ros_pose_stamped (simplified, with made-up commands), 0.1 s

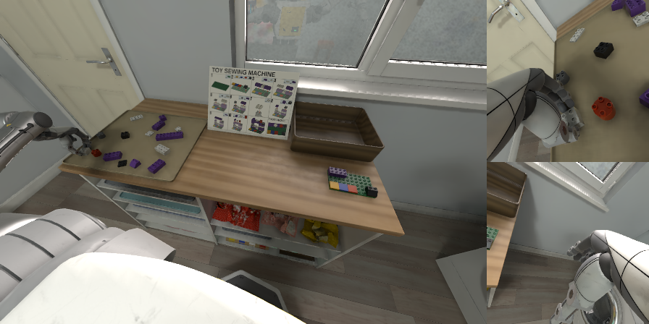R 463 -468 249, 0 0 -100, 97 -26 0, 104, tips 9 -10 133, 25 112 135, 7 113 135, -11 113 131. L 317 909 28, 0 0 -100, -89 -46 0, 34, tips 14 -26 134, 25 -75 135, 6 -75 135, -11 -43 71. Base. Head 24 48. Camera 124 34 534, 61 27 -74, 41 -91 0
right_pose: {position: {x: 0.4632, y: -0.4685, z: 0.2486}, orientation: {x: 0.793, y: 0.610, z: -0.001, w: 0.002}}
right_gripper: {position: 0.1037}
right_thumb: {thumb_x: 0.0088, thumb_y: -0.0100, thumb_z: 0.1331}
right_index: {index_x: 0.0249, index_y: 0.1123, index_z: 0.1349}
right_middle: {middle_x: 0.0065, middle_y: 0.1127, middle_z: 0.1353}
right_ring: {ring_x: -0.0114, ring_y: 0.1131, ring_z: 0.1313}
left_pose: {position: {x: 0.3171, y: 0.9092, z: 0.0283}, orientation: {x: -0.855, y: 0.518, z: 0.000, w: 0.001}}
left_gripper: {position: 0.0336}
left_thumb: {thumb_x: 0.0145, thumb_y: -0.0256, thumb_z: 0.1338}
left_index: {index_x: 0.0252, index_y: -0.0754, index_z: 0.1349}
left_middle: {middle_x: 0.0064, middle_y: -0.0753, middle_z: 0.1349}
left_ring: {ring_x: -0.0109, ring_y: -0.0433, ring_z: 0.0712}
base: {forward: 0.0000, left: 0.0000, turn_left: 0.000}
head: {pan: 0.418, tilt: 0.837}

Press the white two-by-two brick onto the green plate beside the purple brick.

right_pose: {position: {x: 0.4633, y: -0.4686, z: 0.2485}, orientation: {x: 0.793, y: 0.610, z: 0.000, w: 0.001}}
left_pose: {position: {x: 0.3172, y: 0.9092, z: 0.0289}, orientation: {x: -0.855, y: 0.518, z: 0.000, w: 0.002}}
left_gripper: {position: 0.0279}
left_thumb: {thumb_x: 0.0145, thumb_y: -0.0286, thumb_z: 0.1338}
left_index: {index_x: 0.0254, index_y: -0.0732, index_z: 0.1349}
left_middle: {middle_x: 0.0064, middle_y: -0.0722, middle_z: 0.1349}
left_ring: {ring_x: -0.0109, ring_y: -0.0439, ring_z: 0.0711}
base: {forward: 0.0002, left: -0.0002, turn_left: 0.000}
